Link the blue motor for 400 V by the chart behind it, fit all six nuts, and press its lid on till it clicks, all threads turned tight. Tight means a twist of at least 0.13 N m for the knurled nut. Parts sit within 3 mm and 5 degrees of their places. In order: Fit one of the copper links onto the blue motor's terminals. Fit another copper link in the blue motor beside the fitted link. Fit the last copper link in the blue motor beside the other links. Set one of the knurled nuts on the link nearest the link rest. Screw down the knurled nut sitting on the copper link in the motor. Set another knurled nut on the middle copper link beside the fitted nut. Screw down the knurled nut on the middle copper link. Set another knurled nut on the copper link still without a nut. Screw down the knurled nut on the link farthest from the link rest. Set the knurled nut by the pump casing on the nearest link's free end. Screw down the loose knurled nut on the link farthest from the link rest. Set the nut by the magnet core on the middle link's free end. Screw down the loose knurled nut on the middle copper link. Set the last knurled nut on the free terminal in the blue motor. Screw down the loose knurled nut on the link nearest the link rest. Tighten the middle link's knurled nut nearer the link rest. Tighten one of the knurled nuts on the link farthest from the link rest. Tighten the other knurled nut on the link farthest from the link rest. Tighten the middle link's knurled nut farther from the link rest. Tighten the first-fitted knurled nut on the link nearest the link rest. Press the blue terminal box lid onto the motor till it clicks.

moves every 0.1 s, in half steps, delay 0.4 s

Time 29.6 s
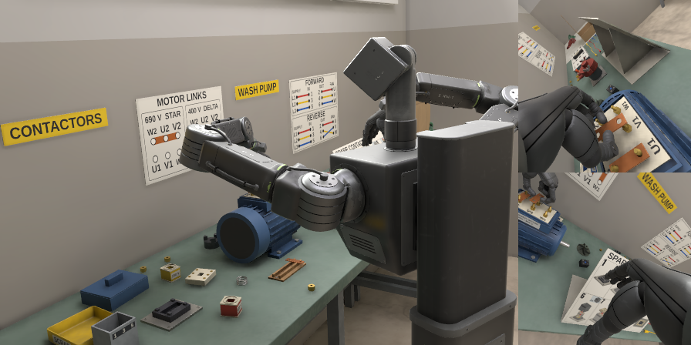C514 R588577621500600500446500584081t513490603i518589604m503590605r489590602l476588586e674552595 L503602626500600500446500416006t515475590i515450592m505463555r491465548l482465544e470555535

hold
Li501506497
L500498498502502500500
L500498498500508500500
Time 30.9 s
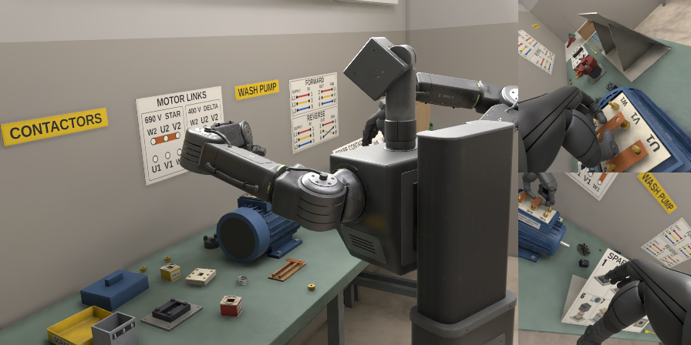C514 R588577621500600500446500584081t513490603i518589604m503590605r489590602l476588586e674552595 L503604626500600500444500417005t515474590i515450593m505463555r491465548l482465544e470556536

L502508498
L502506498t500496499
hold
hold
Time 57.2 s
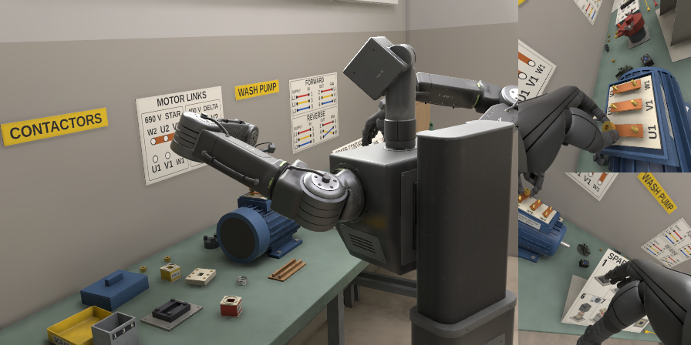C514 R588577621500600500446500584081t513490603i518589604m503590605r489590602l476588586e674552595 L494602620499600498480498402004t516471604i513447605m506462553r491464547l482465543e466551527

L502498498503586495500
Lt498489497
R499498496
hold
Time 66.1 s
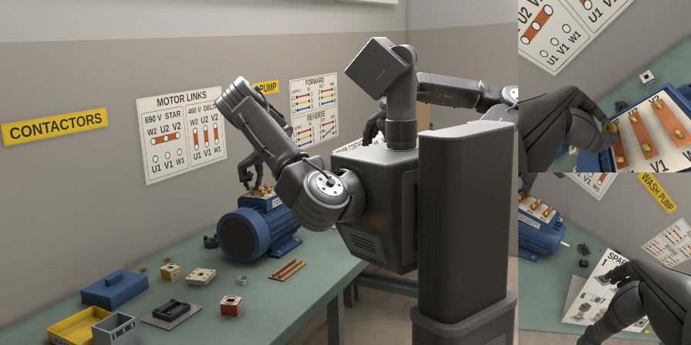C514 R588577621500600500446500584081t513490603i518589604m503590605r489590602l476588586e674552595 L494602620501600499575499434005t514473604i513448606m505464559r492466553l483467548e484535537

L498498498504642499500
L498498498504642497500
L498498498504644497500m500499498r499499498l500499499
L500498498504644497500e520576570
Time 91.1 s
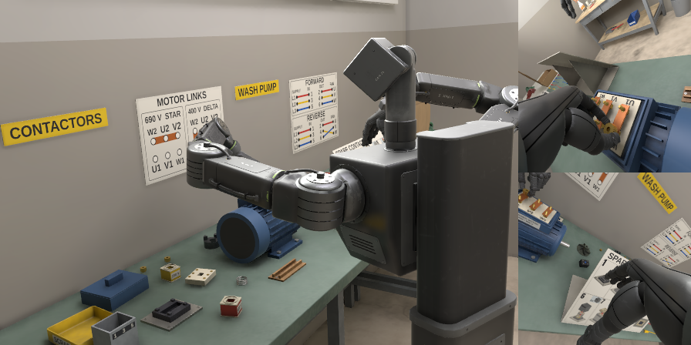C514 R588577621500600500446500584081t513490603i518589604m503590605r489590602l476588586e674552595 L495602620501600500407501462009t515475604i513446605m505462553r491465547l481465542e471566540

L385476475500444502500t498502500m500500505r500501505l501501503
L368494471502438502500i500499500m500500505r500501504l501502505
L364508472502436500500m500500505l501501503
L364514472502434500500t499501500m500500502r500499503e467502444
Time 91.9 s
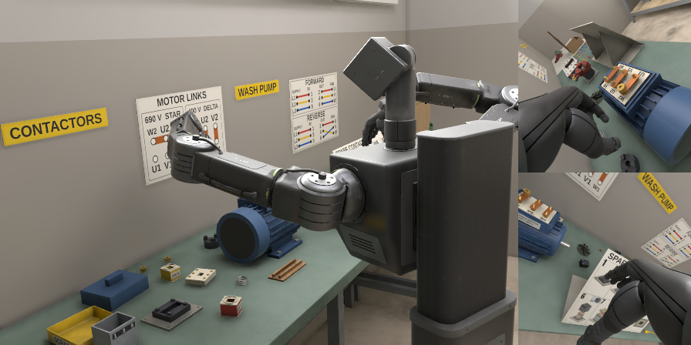C514 R588577621500600500446500584081t513490603i518589604m503590605r489590602l476588586e674552595 L464597615500600500437500422016t513480604i513441605m505463560r491466553l482466547e464560528

L377546474500434502500
L391568476500434502500
L418594482502434502500
L446616488502434502500e489526477
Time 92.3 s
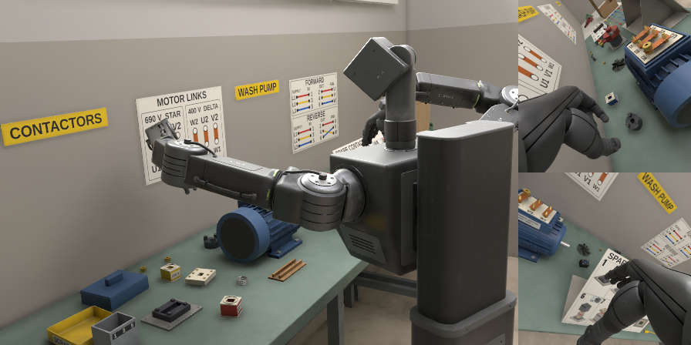C514 R588577621500600500446500584081t513490603i518589604m503590605r489590602l476588586e674552595 L442600611500600499470499405016t513480604i513441605m505463562r492466555l482466549e461561521

L473630492502434502500e492518489
L489632496500436502500e499516504
L499616496500448500500e501520510
L504592499502462500500e502524514
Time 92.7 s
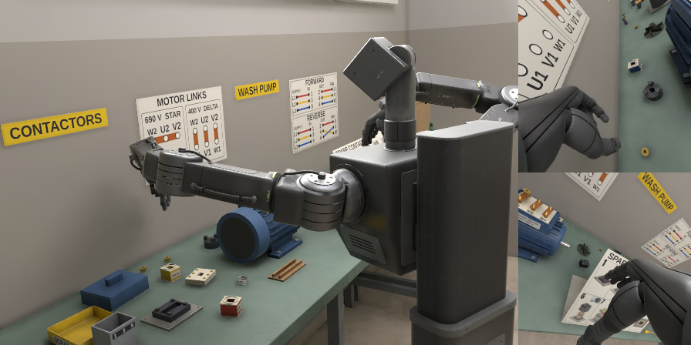C514 R588577621500600500446500584081t513490603i518589604m503590605r489590602l476588586e674552595 L429616608500600500507500400016t513480604i513441605m505463562r492466555l482466549e458565517

L504556499502478502500e501518510
L504528499e501512506
hold
L502500498500498500500
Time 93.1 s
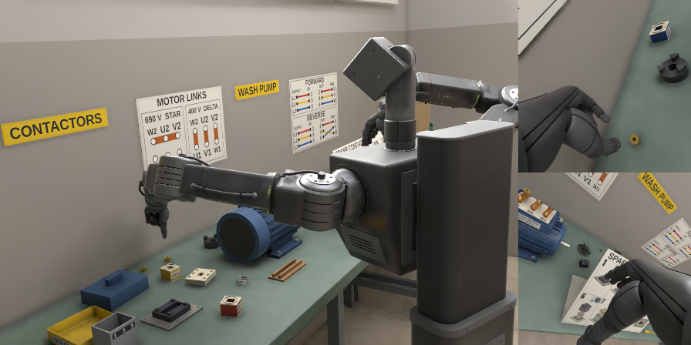C514 R588577621500600500446500584081t513490603i518589604m503590605r489590602l476588586e674552595 L428634608500600500535500406016t513480604i513441605m505463562r492466555l482466549e458568518

L502498498
hold
hold
L502514498t500503500i500497500
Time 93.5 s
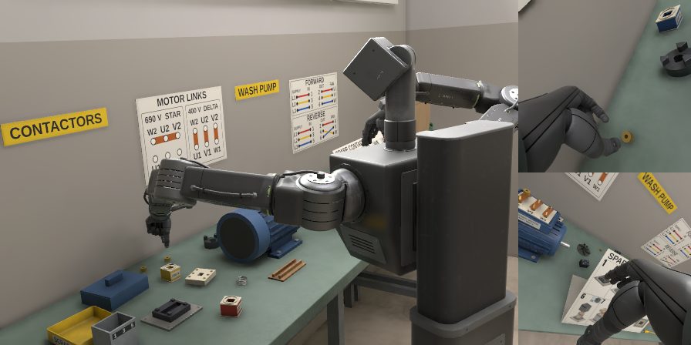C514 R588577621500600500446500584081t513490603i518589604m503590605r489590602l476588586e674552595 L428636608499600500538500408016t513480604i513441605m505463562r492466555l482466549e458570518

L502532500500500498500
L502548500t500502500
L502556500
L502552498
L501542496
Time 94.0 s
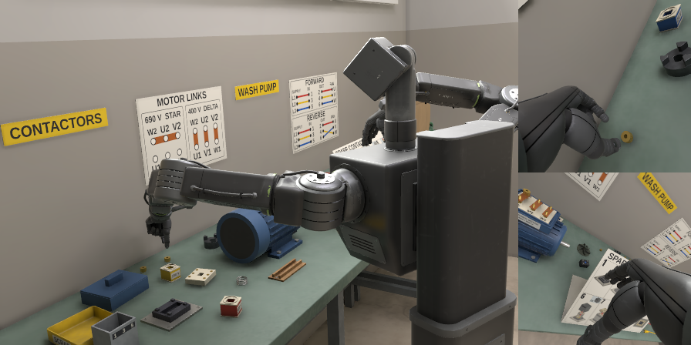C514 R588577621500600500446500584081t513490603i518589604m503590605r489590602l476588586e674552595 L428639608500600500538500408020t513483604i513439605m505463562r492466555l482466549e458571518

L502526498
L502512498
hold
hold
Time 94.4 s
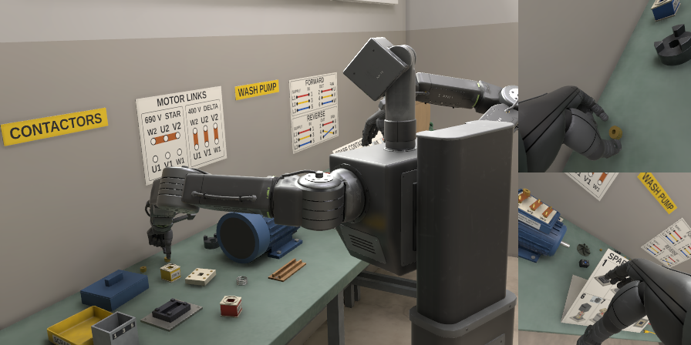C514 R588577621500600500446500584081t513490603i518589604m503590605r489590602l476588586e674552595 L428648608500600499538499408020t513483604i513438605m505463562r492466555l482466549e458576520

hold
Lt500495500i500505500l501501501
hold
Lt500495500
Lt500495500i500505500
hold
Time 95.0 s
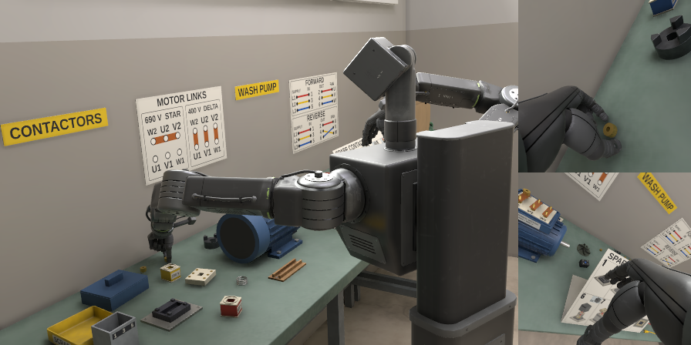C514 R588577621500600500446500584081t513490603i518589604m503590605r489590602l476588586e674552595 L428649608500600500538500408019t513482604i513439605m505463562r492466555l482467549e458577521

Lt500496500i500505500
Lt500496500i500505500
Lt499496500i500505500
Lt500496499i500504499
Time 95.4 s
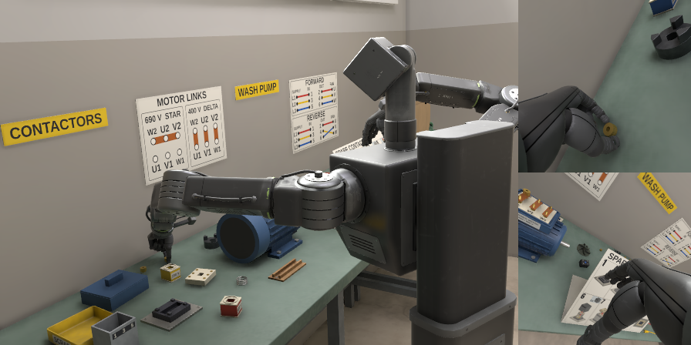C514 R588577621500600500446500584081t513490603i518589604m503590605r489590602l476588586e674552595 L428649608500600500538500408010t513476604i513444605m505463562r492467555l482467550e458577521

Lt501491497i501508497m500500498r500499498l500500498
Lt502487495i502512495m500500497r500500497
Ll501500498
L502486498t502487496i502513496m500500497r500500498l501500498
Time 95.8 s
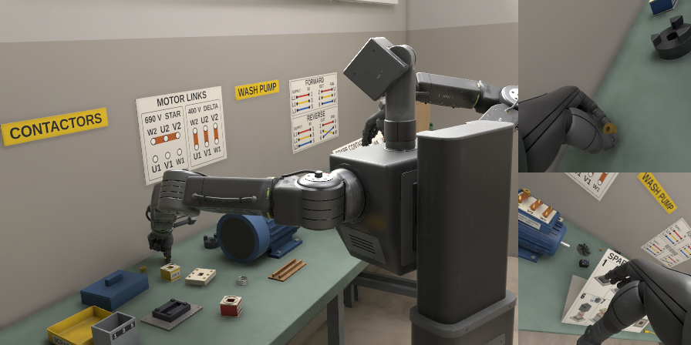C514 R588577621500600500446500584081t513490603i518589604m503590605r489590602l476588586e674552595 L428649608500600500538500408007t512475605i513447606m505463562r492467555l482467550e458577521

L502466498r500500498
L502434498500498500500m500500497r500500498l500500498
L502402498500492500500e500442486
L502378498500488500500m500500498r500500498l500500498
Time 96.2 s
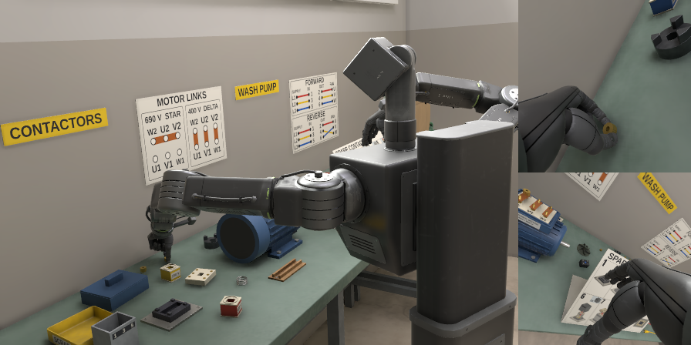C514 R588577621500600500446500584081t513490603i518589604m503590605r489590602l476588586e674552595 L428648608500600500538500408005t513473604i513448605m506463559r492466553l483467547e458576520

L504366499500486500500m500500498r500500498
L514366502500486500500
L529370506500486500500m500500498r500499498l500499499e513430492
L550380511500484500500e514440498
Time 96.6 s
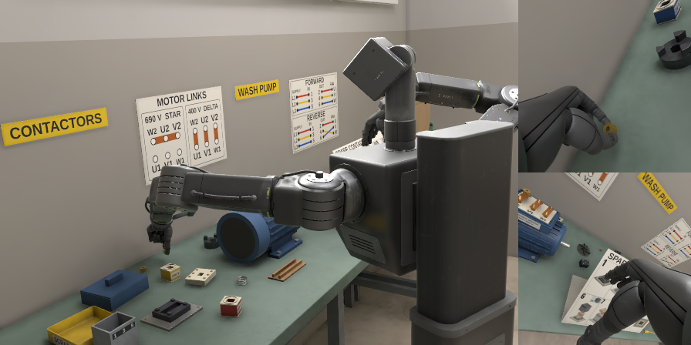C514 R588577621500600500446500584081t513490603i518589604m503590605r489590602l476588586e674552595 L428635608500600500541500409005t513473604i513449605m506463556r492467551l482467545e458569518

L573394517500484500500e517446506
L595412524500484500500e520452513
L609428528500484500500e528448524
L618442531500484500500e533450533
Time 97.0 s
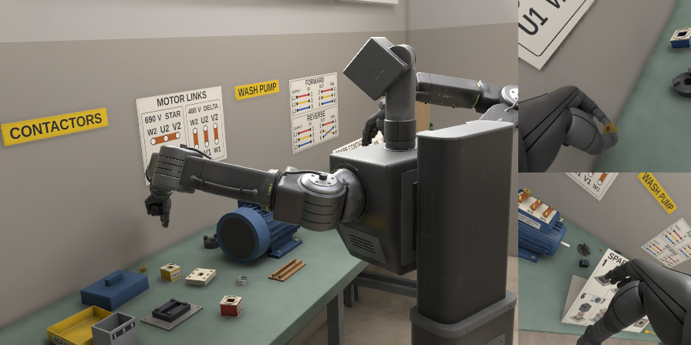C514 R588577621500600500446500584081t513490603i518589604m503590605r489590602l476588586e674552595 L431616609500600500548500412005t513473604i513449605m506463554r492466549l482467544e459558516

L622448530500486500500e538450541
L624452532500486500500e543454546
L624452532500486500500e550454549
L624454532500484500500e555458555
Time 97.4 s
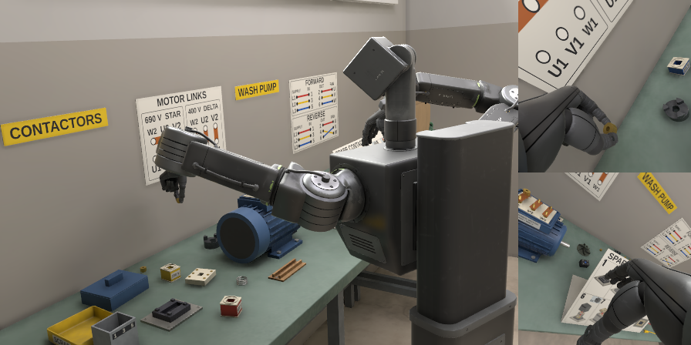C514 R588577621500600500446500584081t513490603i518589604m503590605r489590602l476588586e674552595 L446602613500600500556500417005t513473604i513448605m506463553r492466548l482466544e463549518

L624454530500484498500e561458556
L624456530500484498500e567460557
L624460532500486500500e578458559
L620478531500486500500e578468559
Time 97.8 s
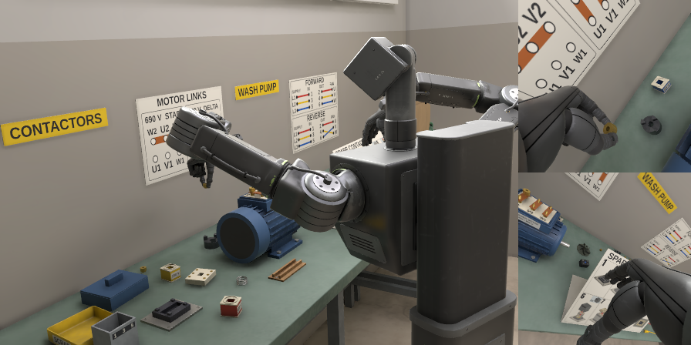C514 R588577621500600500446500584081t513490603i518589604m503590605r489590602l476588586e674552595 L468594619500600500563500423005t513473604i513449605m506463553r492466548l482466544e471541526

L609512528500486500500e570486560
L584542520500486500500e548508553
L550560511500490498500e523524543
L523554503500494498500e506526527
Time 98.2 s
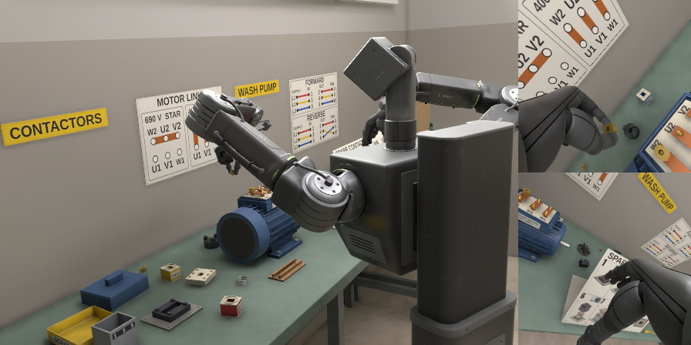C514 R588577621500600500446500584081t513490603i518589604m503590605r489590602l476588586e674552595 L486588624500600500569500428005t513473604i513448605m506463553r492466548l482466544e483534535

L506534499
hold
hold
hold
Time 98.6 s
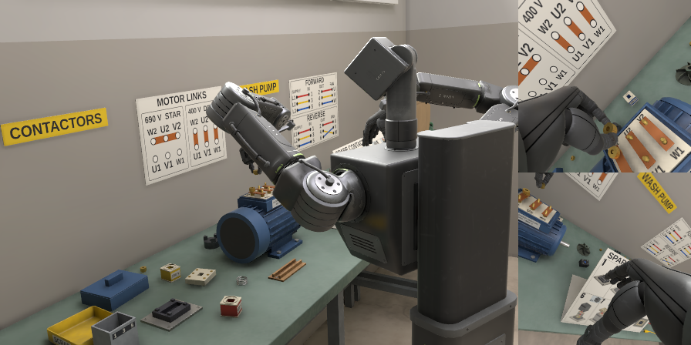C514 R588577622500600500446500584081t513490603i518589604m503590605r489590602l476588586e674552595 L500595628500600499575500433005t513473604i513448605m506463553r492466548l482466544e488536542

hold
hold
hold
hold
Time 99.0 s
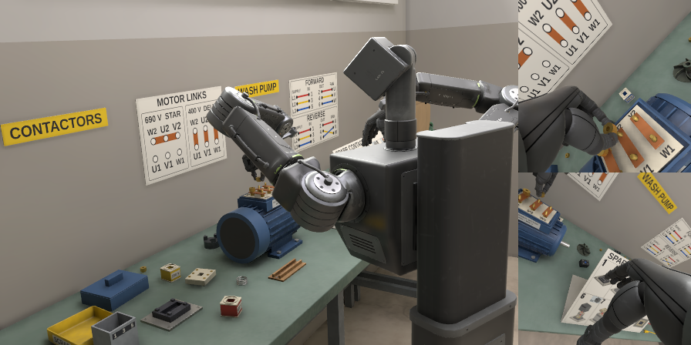C514 R588577621500600500446500584081t513490603i518589604m503590605r489590602l476588586e674552595 L500597628500600499575499434005t513473604i513449605m506463553r492466548l482466544e488537543

L497498494
hold
hold
hold
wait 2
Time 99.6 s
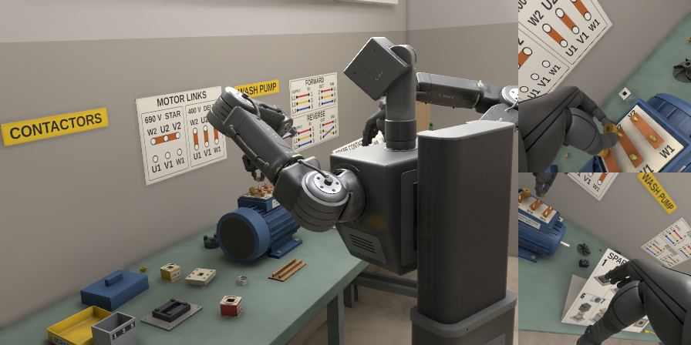C514 R588577622500600500446500584081t513490603i518589604m503590605r489590602l476588586e674552595 L500597628500600499575499434005t513473604i513449605m506463553r492466548l482466544e488537542

L500504498502498502500
L500508498
L501512496
L499512496
L499510496
L500508498
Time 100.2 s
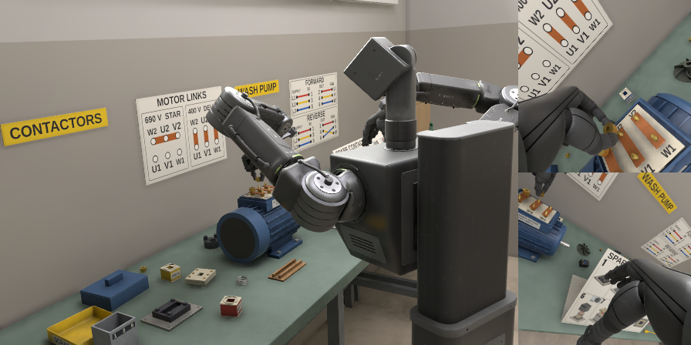C514 R588577621500600500446500584081t513490603i518589604m503590605r489590602l476588586e674552595 L500597628500600500575500434005t513473604i513448605m506463553r492466548l482466544e488537543

L500508498
L500508498
L499506496500492500500
L499506496500480500500
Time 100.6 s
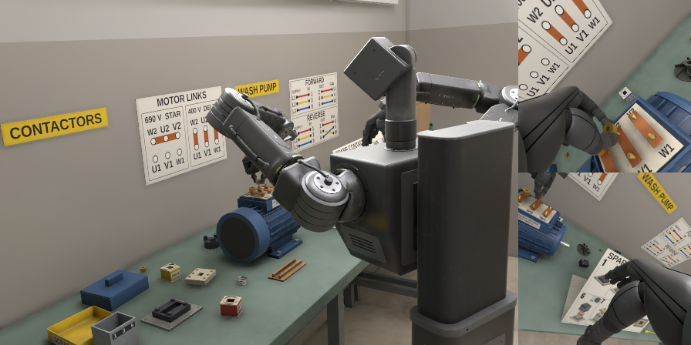C514 R588577622500600500446500584081t513490603i518589604m503590605r489590602l476588586e674552595 L500599627500600500575500434005t513473604i513448605m506463553r492466548l482466544e488538543

L499504496500468500500
L500504498500464500500
L500504498500462500500
L499504496500462500500e536500525
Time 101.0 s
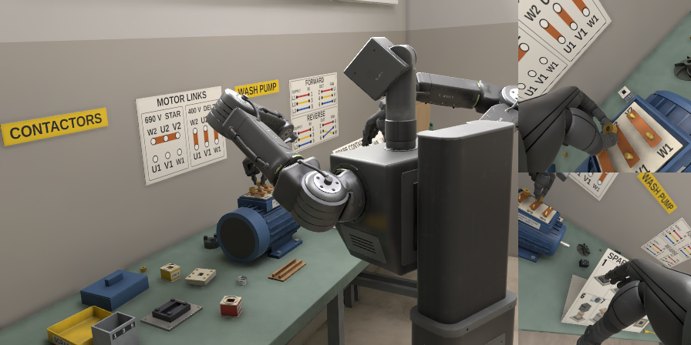C514 R588577621500600500446500584081t513490603i518589604m503590605r489590602l476588586e674552595 L500601627500600500578500437005t513473604i513448605m506463553r492466548l482466544e489538544

L499502496500460500500e544492524
L502500498502460500500
L502502498502460500500
L499502496500462500500e540504524
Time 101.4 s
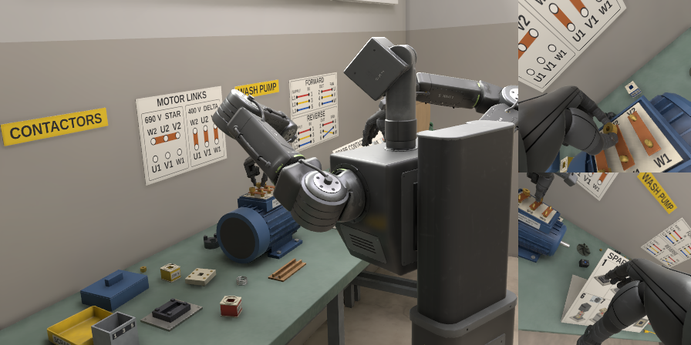C514 R588577622500600500446500584081t513490603i518589604m503590605r489590602l476588586e674552595 L500602628500600500588500452005t513473604i513448605m506463553r492466548l482466544e493539547

L499502496500470500500
hold
L500498498500502500500t505488497m500499499r500499499l500499499
hold
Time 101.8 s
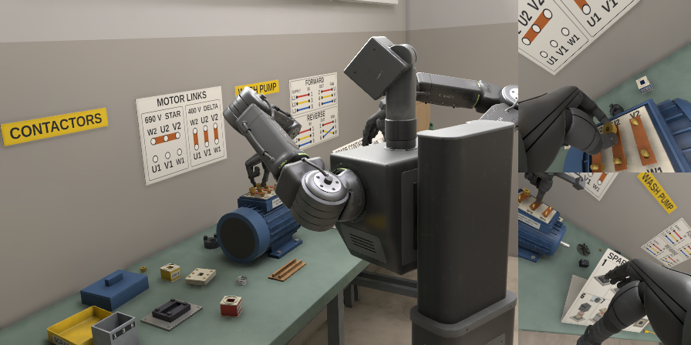C514 R588577622500600500446500584081t513490603i518589604m503590605r489590602l476588586e674552595 L500602628500600501596500473005t511473604i513449605m506463553r492466548l482466544e499539551

L499498496
hold
hold
hold
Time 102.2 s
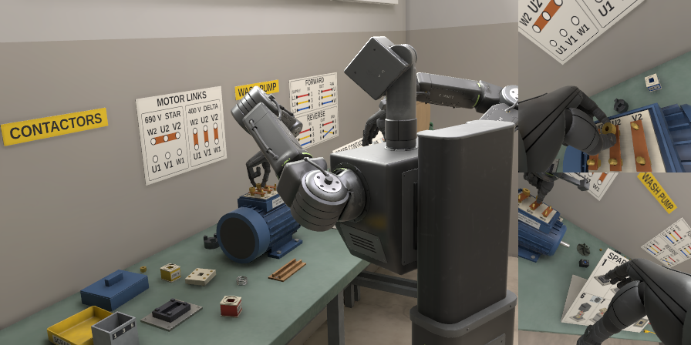C514 R588577622500600500446500584081t513490603i518589604m503590605r489590602l476588586e674552595 L500602628500600500598500481005t510473604i513449605m506462553r492465548l482466543e501538552

L499500496500540500500
L499500496500580500500t506487496r499499500
L499500496500612500500e404502439
L499500496502622500500
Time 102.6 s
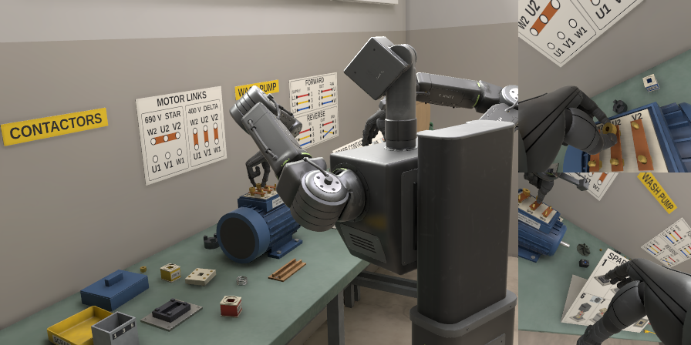C514 R588577622500600500446500584081t513490603i518589604m503590605r489590602l476588586e674552595 L500602628500600500598500479006t511473604i513449605m506462553r492465547l482465543e501538552

L500500498502626500500
L502498500502626500500t499488496
L502500498502626500500
L502498498502626500500
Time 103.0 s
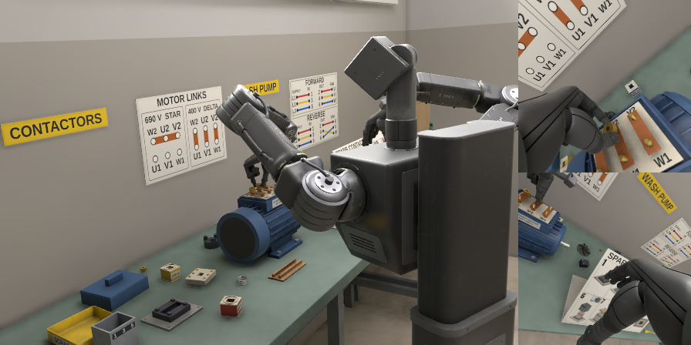C514 R588576621500600500446500584081t513490603i518589604m503590605r489590602l476588586e674552595 L499602627500600500575500434006t516473604i513449605m506462553r491464547l482465543e489538544

L500498498502626500500
L498498498502626500500
L498500498502626500500e481594521
L500500498502628500500
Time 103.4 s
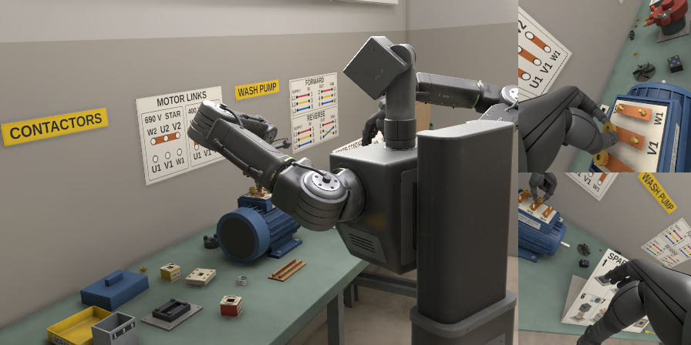C514 R588577621500600500446500584081t513490603i518589604m503590605r489590602l476588586e674552595 L500602627500600499513499401006t514473604i513448606m506462553r491464547l482465543e474546535

L500500498502628498500e534562564
L502500498502624498500
L502498498502590498500
hold
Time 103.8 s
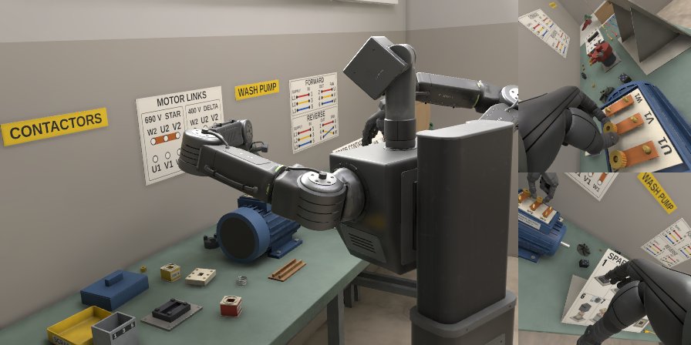C514 R588577621500600500446500584081t513490603i518589604m503590605r489590602l476588586e674552595 L499602628499600499446499416006t514473604i513448606m506462553r491464547l482465543e470560537

L501498496502520500500
hold
hold
hold
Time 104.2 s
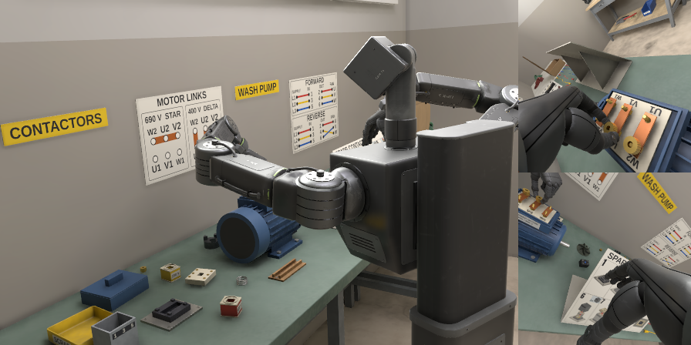C514 R588577622500600500446500584081t513490603i518589604m503590605r489590602l476588586e674552595 L500602628501600500409501458006t515473604i513449605m506462553r491464547l482465543e477566547

Lt499494499i501507498
L499498496500494500500t501500500i500500501
L499498496500458500500t500501500i500499500
L497498496500418500500t500501500i500498500e455466444
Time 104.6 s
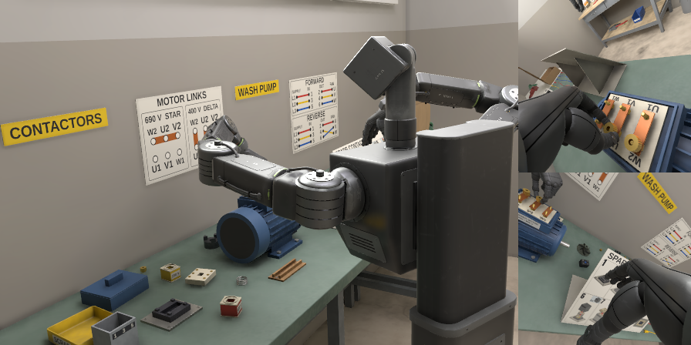C514 R588577622500600500446500584081t513490603i518589604m503590605r489590602l476588586e674552595 L500602628500600501409500459006t515474604i513448605m506462553r491464547l482465543e477566547

L499498494500388500500t500502499i500498499
L499496494502374500500t500502500i500497500
L501496494502370498500t500502500i499497500
L503496495504370497500
L504498497504370497500t499501500i500498500m500501504r500500501l500501503e552392498
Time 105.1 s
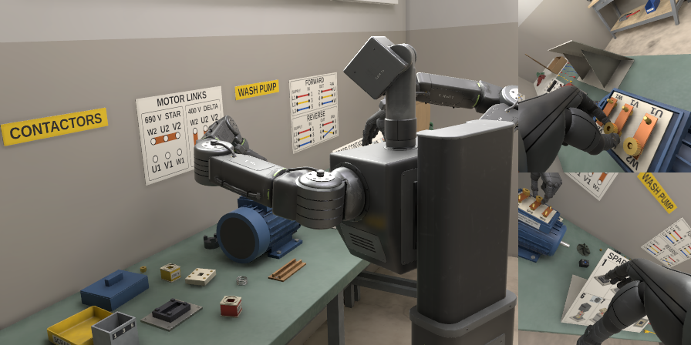C514 R588577622500600500446500584081t513490603i518589604m503590605r489590602l476588586e674552595 L499602628499600500428499430009t514476605i513446606m506462552r491464547l482465543e472562540

L502498498504368497500t499501500m500501505r500502505
L500498498504366499500r500501504l501502505
L498496498502366500500t499501500m500502504l500500503e578460551
L498496498502366502500i500501500m500501504r501501503l500500502
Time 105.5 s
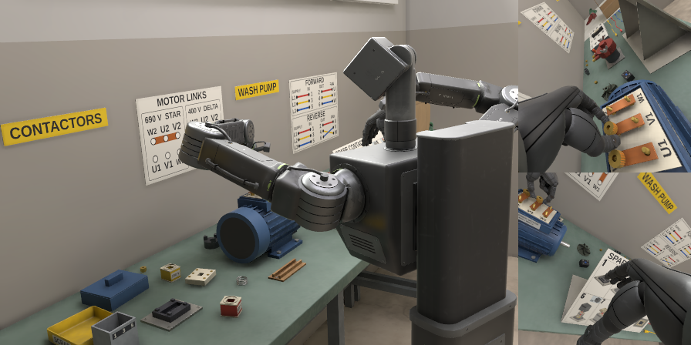C514 R588577621500600500446500584081t513490603i518589604m503590605r489590602l476588586e674552595 L500602627499600499493499400013t514477604i512443606m506462553r491464547l482465543e473547534

L500496498502366500500l500500501
L501498496500366502500r500501503l501500501e596510575
L503500495500374500500m499500502l501501502e612508572
L503498495498408500500l500500501e595504555
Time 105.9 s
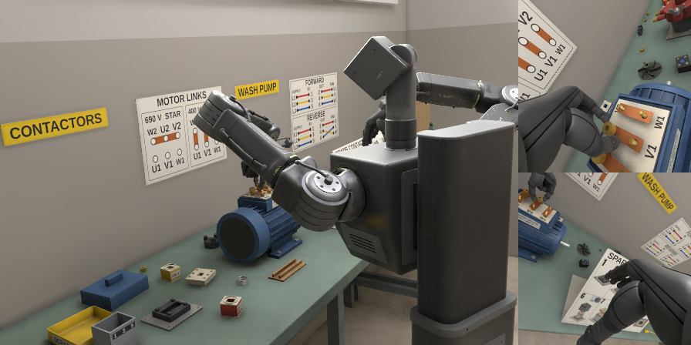C514 R588577621500600500446500584081t513490603i518589604m503590605r489590602l476588586e674552595 L499602627501600500563499422013t513478604i513442606m506464559r491466552l481466548e486537541

L506496497500448500500m500499501l500500501
Lm500499501
hold
hold
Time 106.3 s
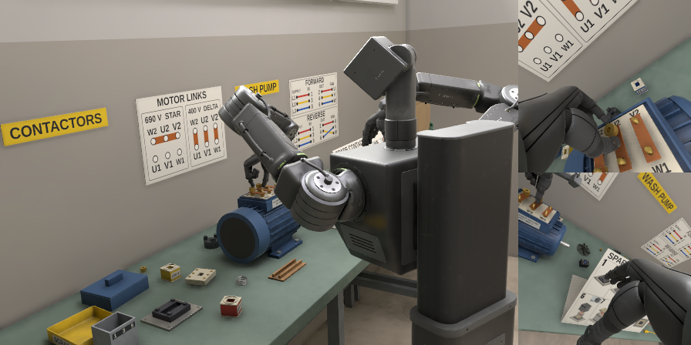C514 R588577622500600500446500584081t513490603i518589604m503590605r489590602l476588586e674552595 L499602627500600501598500480013t513478604i513443606m505464562r492467555l482467549e501537551

L499500496
Lt499495500i500507500
hold
Lt500495500i501508499
